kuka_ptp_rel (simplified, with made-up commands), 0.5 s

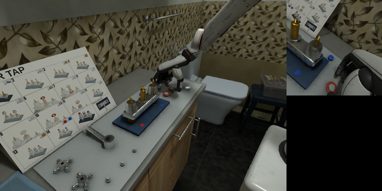R joints 22 24 112 51 39 -100, 624 -89 33, -4 12 -99, 94 34 1, 31, tips 23 30 158, 23 103 160, 8 62 105, -14 57 94, -31 55 85. Torso joints 520. Base. Camera 192 515 453, 60 -61 -52, -72 -69 -2

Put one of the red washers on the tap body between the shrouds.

PTP_REL {A1 0.50, A2 1.94, A3 -0.90, A4 0.67, A5 0.44, A6 -1.44}
GRIP(31.7)
